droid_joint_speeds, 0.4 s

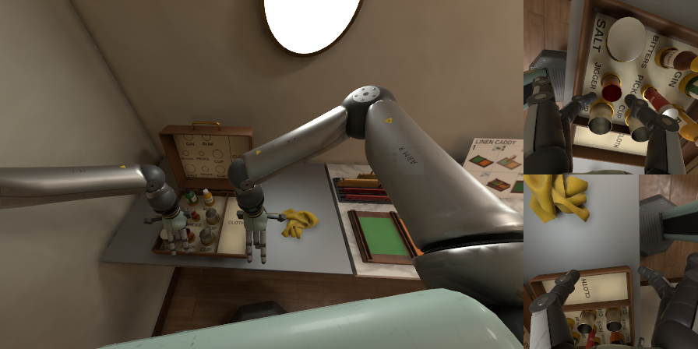R joints 98 8 -117 110 -70 2 22, 402 -40 153, -4 -12 -99, -97 22 1, 88, tips 0 -57 145, 23 102 129, 0 49 147, -23 101 131. L joints 93 42 -124 106 -60 -8 -27, 473 258 94, 1 4 -100, 100 2 1, 41, tips 0 30 145, 23 -90 139, 0 -28 147, -23 -87 141. Torso joints 861. Base. Head -8 48. Camera 135 -9 766, 66 -9 -75, -14 -99 0

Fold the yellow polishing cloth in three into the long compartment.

[0.13, 0.06, -0.23, 0.25, 0.02, -0.22, -0.92, 0.54, 0.000, 0.024, 0.000, 0.000, 0.000, 0.000, 0.000, -0.035, 0.000, 0.000, 0.000, 0.000, 0.16, -0.08, 0.25, 0.24, -0.15, 0.18, 0.26, 0.66, 0.000, 0.000, 0.000, 0.000, -0.016, -0.014, 0.000, 0.000, 0.000, 0.000, -0.020, -0.017, -0.001, 0.000, 0.000, 0.000, 0.00, 0.00]
